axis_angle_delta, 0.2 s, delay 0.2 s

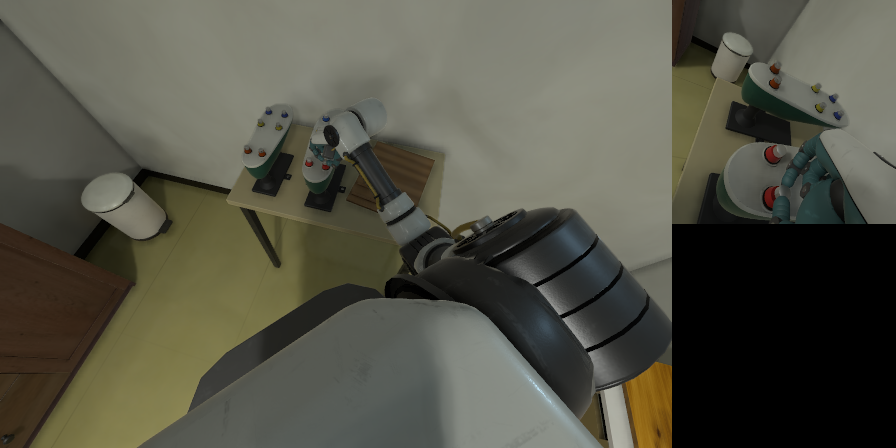R 498 -298 197, 0 0 -100, 95 32 0, 3, tips 18 33 106, 18 58 108, 7 45 64, -10 43 57, -22 42 51. Base. Head -33 61. Camera 47 -40 785, 40 -26 -88, -54 -84 0

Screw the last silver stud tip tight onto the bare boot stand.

position: -0.1 0.0 -0.2; rotation: 0.01 0.00 -1.00 14.0; gripper: 0.0; thumb: 0.0 0.3 -0.1; index: 0.1 -0.5 -0.2; middle: 0.0 0.0 0.0; ring: 0.0 0.0 0.0; little: 0.0 0.0 0.0
base: 0.0 0.0 0.0
